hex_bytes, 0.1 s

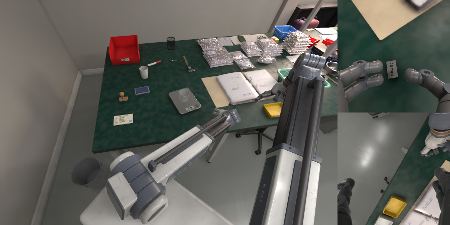R 481 557 449, 0 100 0, -64 0 77, 126, tips 0 -75 146, 12 74 147, -12 74 147. L 346 795 590, 13 77 63, 90 18 -40, 30, tips 0 24 130, 12 -23 130, -12 -23 131. Camera 838, 0 79 61, 100 0 0

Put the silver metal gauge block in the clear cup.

8008008008008008000008008008008008008008008008007D07F3873800800800C2A800800800800800800800800800
